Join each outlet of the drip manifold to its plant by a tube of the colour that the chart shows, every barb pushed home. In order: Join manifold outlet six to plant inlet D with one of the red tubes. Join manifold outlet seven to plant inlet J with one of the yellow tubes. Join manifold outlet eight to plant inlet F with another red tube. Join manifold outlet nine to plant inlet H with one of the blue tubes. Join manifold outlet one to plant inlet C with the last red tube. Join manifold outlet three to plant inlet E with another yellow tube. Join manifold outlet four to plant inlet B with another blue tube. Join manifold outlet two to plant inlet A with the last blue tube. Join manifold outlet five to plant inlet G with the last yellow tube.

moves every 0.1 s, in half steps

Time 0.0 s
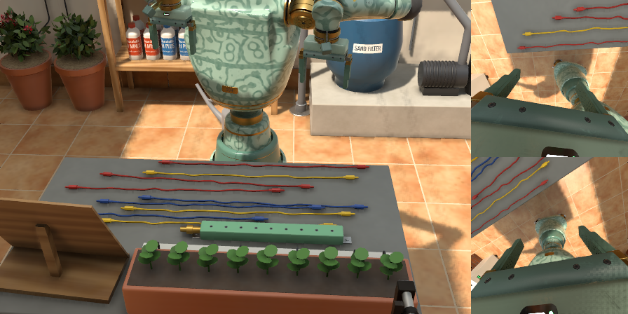C535 R452664631500600500407500536110e396614678 L556680601500600500407500536110e616639640

hold
R500492502 L500492502
R500478504e502482504 L500478502e500500496
R500460504e504466506 L502460502498500500500e500492494
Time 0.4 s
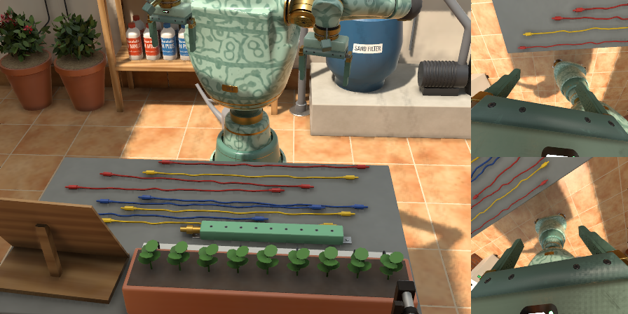C535 R452661631500600500407500536110e396613678 L556677601500600500407500536110e616639640

R502454502e506458506 L502454502e500478496
R500462500e506462506 L502460502e498476496
R498476498e504474502 L500474500e496488494
L498492498e500502496
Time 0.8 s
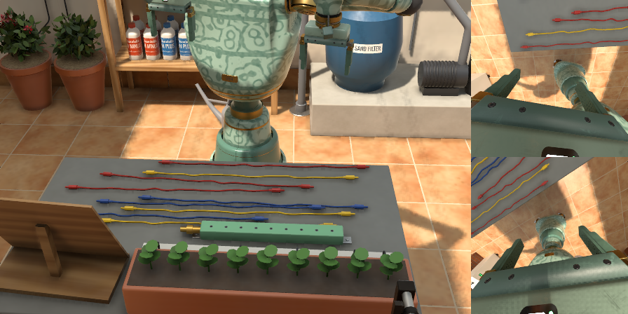C535 R452654631499600500407500536110e397605679 L556670601500600499407500536110e616635639

Le498506496
hold
L500496502500500500500
hold
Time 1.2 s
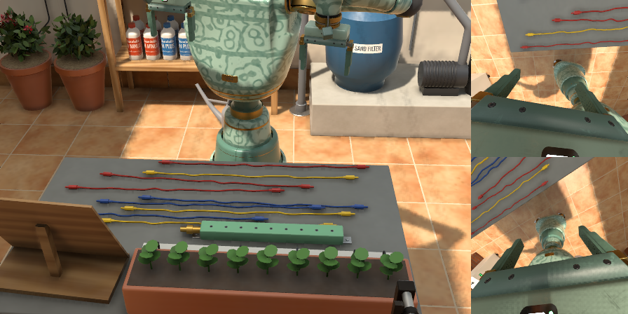C535 R452654631500600500407500536110e397605679 L556670601500600499407500536110e615636639

hold
R502502502500500498500 L500500500
R508504502500502494500
R512504502500504490500e496502502
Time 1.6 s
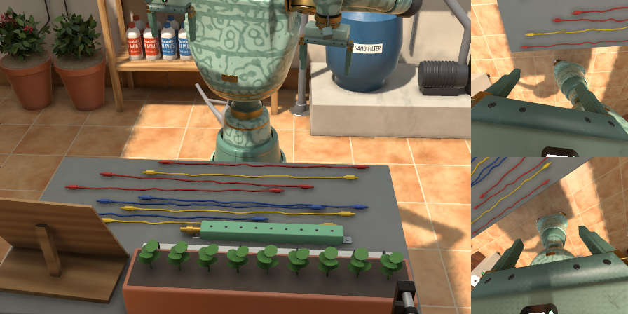C535 R453655631502600500407502537110e397606679 L556670601500600499407500536110e615636639

R518504503502506486500e496498504
R524506505501506482500e492502504
R532508507503508476500e488508504
R538506507505512470500e484510507
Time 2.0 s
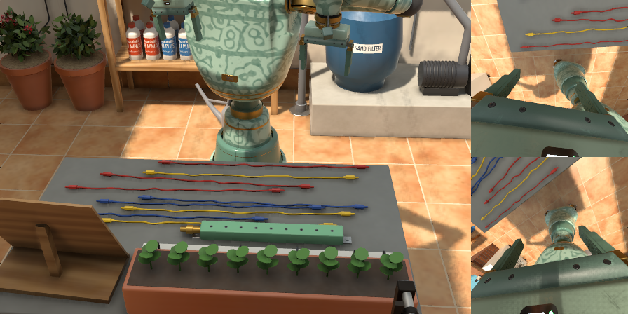C535 R458656632516599501410515541110e395606680 L556670601500600499407500536110e615636639

R546502506505518464500e482512507
R552498506507522460500e480512509
R558492506510526454500e478514511
R560482502514532450500e478516511
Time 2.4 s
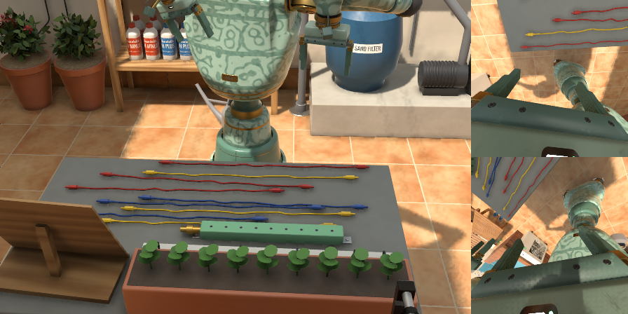C535 R469656633545589502426536557110e392608681 L556670601500600499407500536110e615635639

R562472498516538445500e474520513
R560462492522544441500e472520515
R554452484526550437500e472522515
R541444473532556435500e471524517
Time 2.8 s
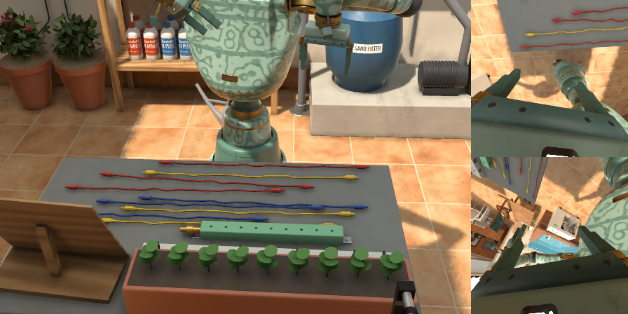C535 R481648631576564494467547582110e387612684 L556670601500600499407500536110e615636639

R529438459538562431500e471524519
R508436446544568429500e471524521
R488442434550570428500e473524521
R463452423556574430500
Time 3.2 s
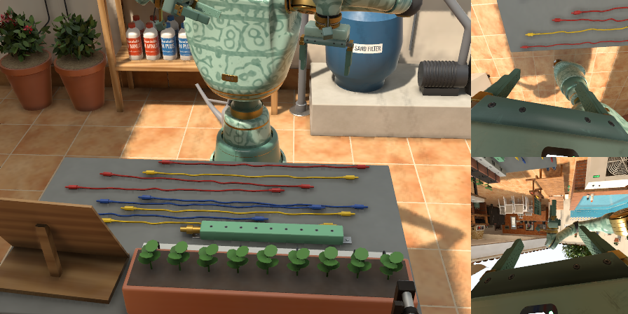C535 R482635619591527468528518594110e382616688 L556670601500600499407500536110e615636639

R437470414562578430500
R415492415564580432500
R393520419566584434500
R376548432568586438500e475526527
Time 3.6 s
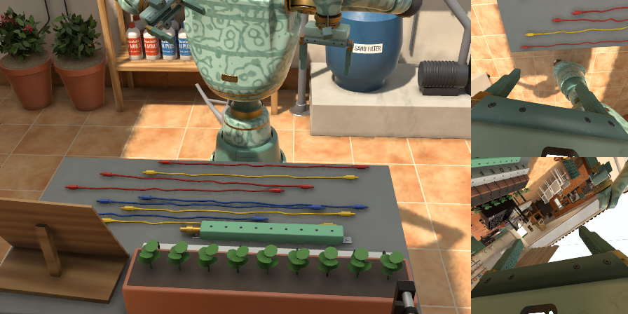C535 R464635602569513429568455558110e377621692 L556670601500600499407500536110e615636639

R366576450568586442500
R361600475568586448500
R360618501570586452500
R365630530569584458500e483522527
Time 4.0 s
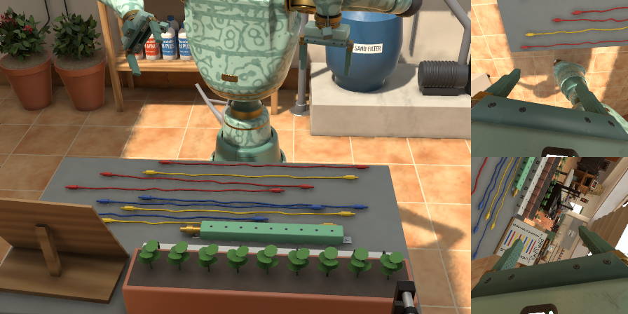C535 R436656597527535411556419485110e372626698 L556670601500600499407500536110e615636639

R376634558567582466500e483522527
R387634584567578474500e485524525
R401624603565572482500e487518524
R416612619564566488500e489512524
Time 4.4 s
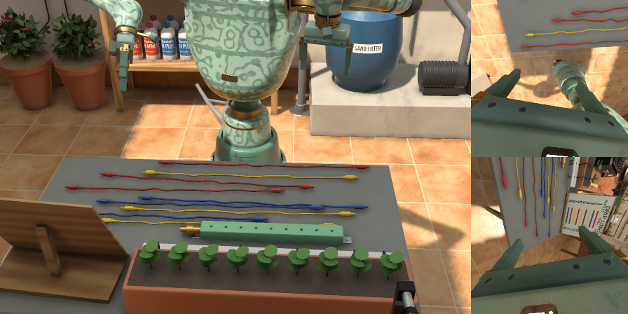C535 R413683614493571430518432429110e368631704 L556670601500600499407500536110e615636639

R430596628560560494500e491514520
R442580632556554498500e493514520
R452564630552546502500e491514518
R462550623548540504500e493514516
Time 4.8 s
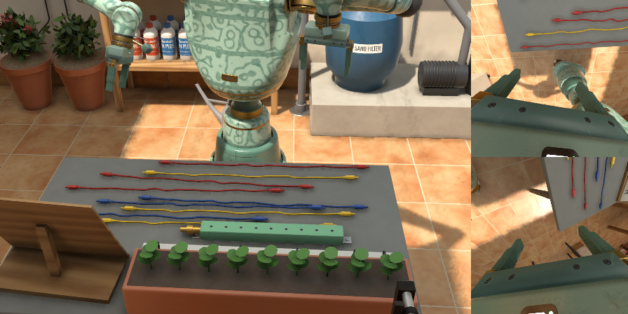C535 R401699641476591468486464408110e366635710 L556670601500600499407500536110e615636639

R470536613544534507500e494510512
R475524603540528507500e496504510
R479516591536522507500e498506508
R483510579530516507500e496508512
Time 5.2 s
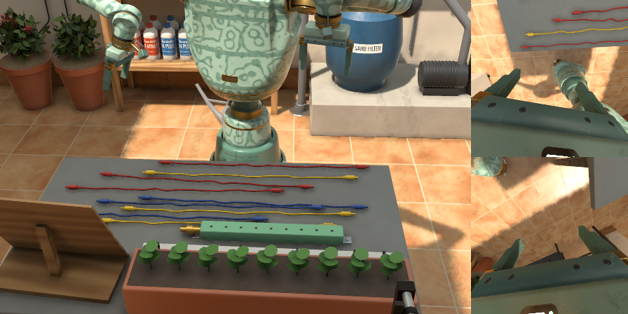C535 R396704661468595498470488405110e365637713 L556670601500600499407500536110e615636639

R488504564524512507500e498504506
R492502550520510505500e500504502
R493502538516506503500e500504502
R495500526512504502500e500500502
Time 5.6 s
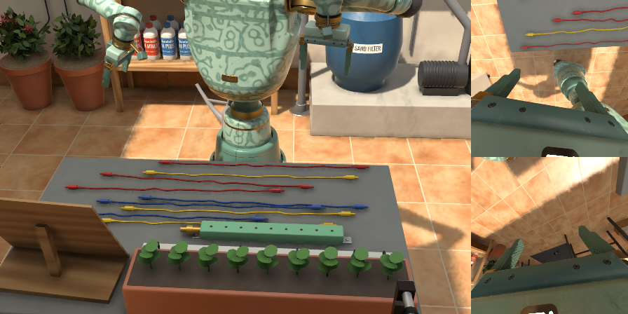C535 R394705670466593512465499406110e364638715 L556670601500600499407500536110e615636639

R496498514506502502500e500502502
R498498506
hold
hold
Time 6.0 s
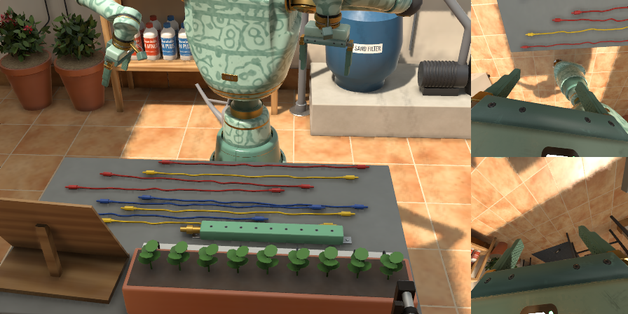C535 R394705672465593513464500407110e364638716 L556670601500600499407500536110e615635639

hold
hold
B502500501
B505500503
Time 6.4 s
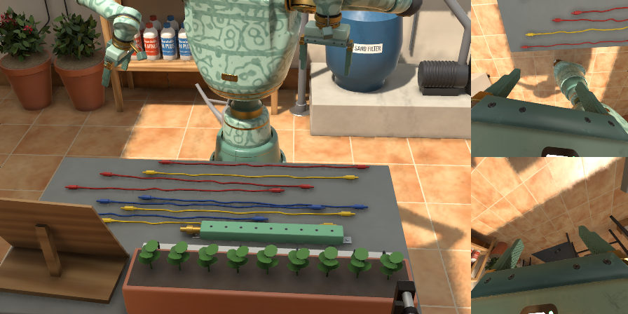C535 R394705671465593513464500407110e364638715 L556670601500600499407500535110e615635639

B508499505
R500500498 B512499508
B515499510
B518499511
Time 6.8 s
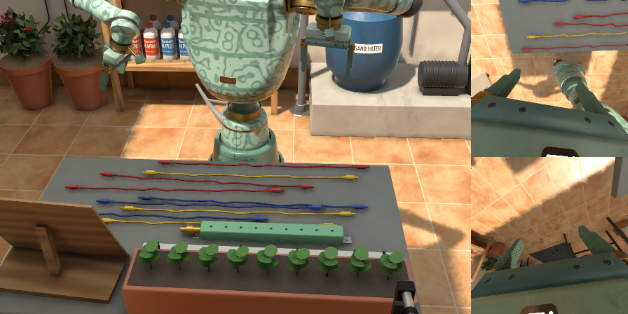C535 R393705664465593512466500406110e362638708 L557670598500600499406500533110e615635637

B521499513
B524499515
B526499516
B528499517
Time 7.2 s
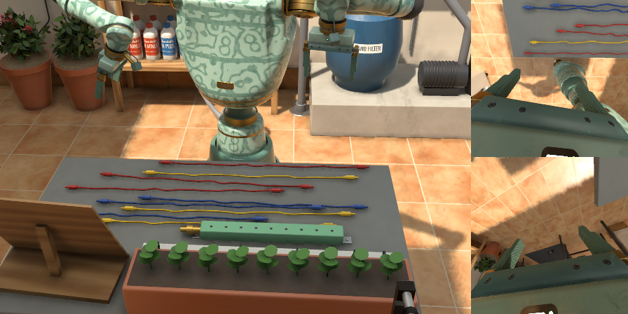C535 R391705650464593511470500404110e359638693 L558670591500600499404500529110e615635633

B529498518
B532498520
B532498520
B533499521
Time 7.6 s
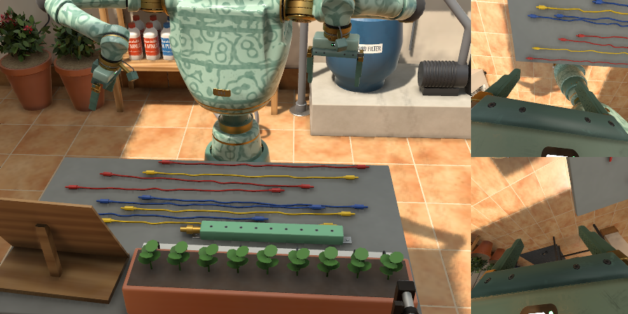C535 R390705632464593509476500403110e356638674 L560670582500600499403500524110e614635627

B533499521
B533499520
B532498519
B531498519
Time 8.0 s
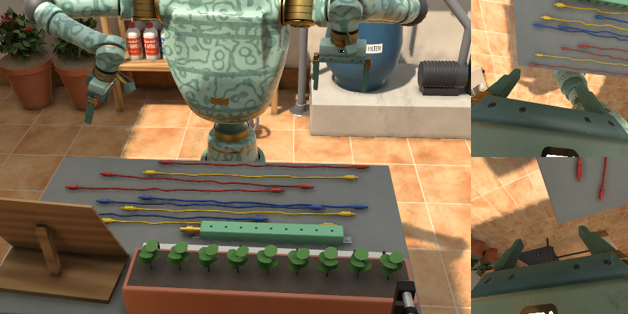C535 R390705613463593507482500402110e353638653 L562670573500600499402500518110e614635621

B530498519
B529499518
B526499516
B524499515
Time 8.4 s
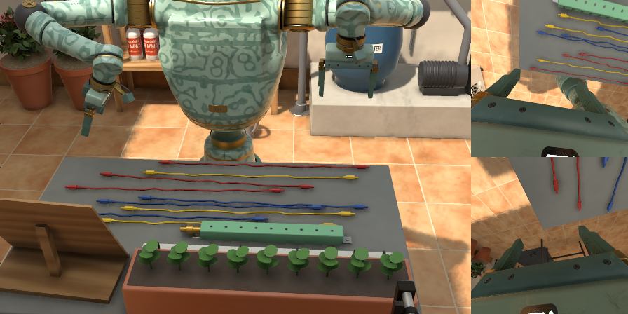C535 R391705597463593505487500401110e352638634 L565670566500600499401500513110e614635616

B522499514
B519499512
B516499510
B513499508
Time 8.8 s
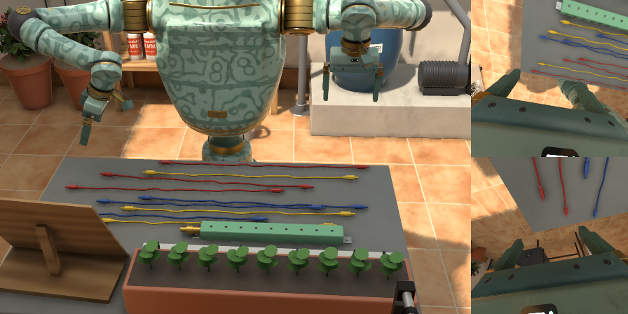C535 R392705586463593504490500401110e352638622 L567670561500600499400500510110e615635613

B510499506
B506499504
hold
hold
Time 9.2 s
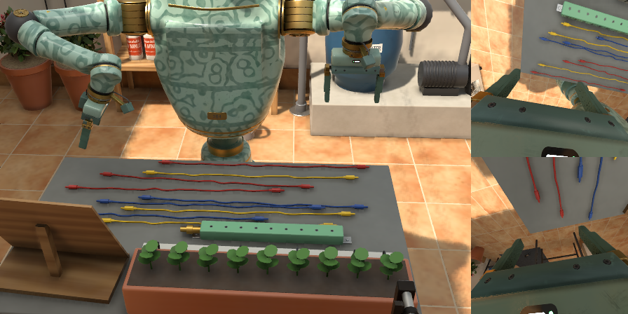C535 R393705583463593503491500400110e352638617 L567670560500600499400500509110e615635612

hold
hold
hold
E492500
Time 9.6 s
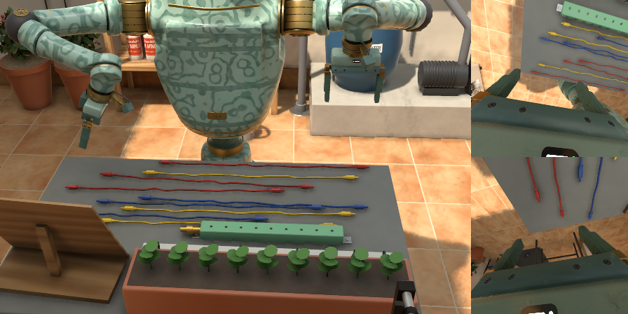C535 R393705583463593503491500400110e352638617 L567670560500600499400500509110e615635612

E470499
E443499
E426499
E431499
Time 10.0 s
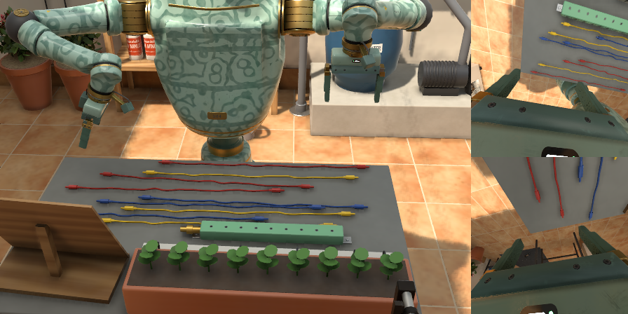C535 R393705583463593503491500400110e352638617 L568670560500600499400500509110e615635612

E454499
hold
hold
hold
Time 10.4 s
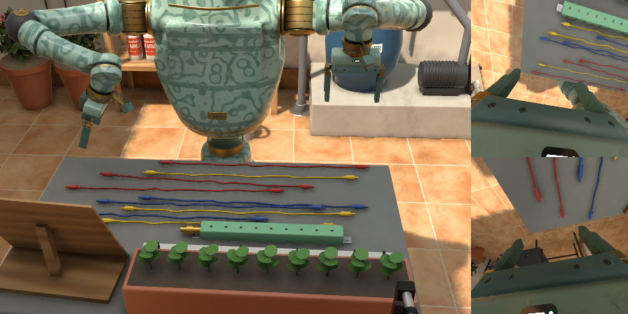C535 R393705583463593503491500400110e352638617 L568670560500600499400500509110e615635612

hold
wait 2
R500500500500500502460 L500500500502504498460
R500500500500500502460 L500500500504510496460
R500498500500500504460 L498500500505516493460
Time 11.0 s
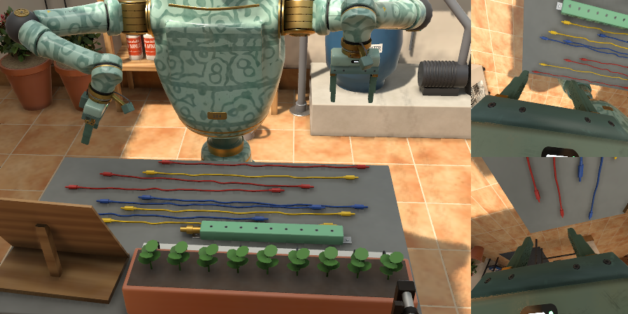C535 R393705583462592503491500400059e352638617 L567670560502600501401502513070e614635611

R500498500501500506460 L496502502509522491460
R500500500501500508466 L490506503511526487460
R498500498501498508500 L486510501513530485483
R498500496501498508500 L480514502513532485500
